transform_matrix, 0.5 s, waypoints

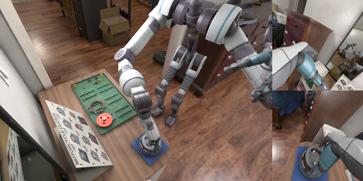R 762 217 85, -6 4 -100, 55 83 0, 70, tips 21 -3 154, 21 119 156, 9 55 81. L 598 408 557, 67 -50 -54, -64 -76 -9, 119, tips 21 13 152, 30 -130 154, 6 -130 154. Base. Camera 1135 363 899, -54 -41 -73, -64 76 5
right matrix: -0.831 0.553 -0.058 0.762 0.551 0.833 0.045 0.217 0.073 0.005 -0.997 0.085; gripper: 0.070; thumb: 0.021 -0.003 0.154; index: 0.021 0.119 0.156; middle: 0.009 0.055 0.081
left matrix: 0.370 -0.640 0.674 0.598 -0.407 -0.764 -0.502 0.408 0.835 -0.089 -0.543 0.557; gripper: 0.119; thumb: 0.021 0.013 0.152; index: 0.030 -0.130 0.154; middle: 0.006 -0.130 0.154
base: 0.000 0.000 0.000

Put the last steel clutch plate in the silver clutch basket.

right matrix: -0.831 0.554 -0.056 0.763 0.552 0.833 0.046 0.216 0.072 0.007 -0.997 0.073; gripper: 0.055; thumb: 0.022 0.002 0.154; index: 0.021 0.115 0.157
left matrix: 0.370 -0.640 0.674 0.598 -0.407 -0.763 -0.502 0.408 0.835 -0.089 -0.543 0.557
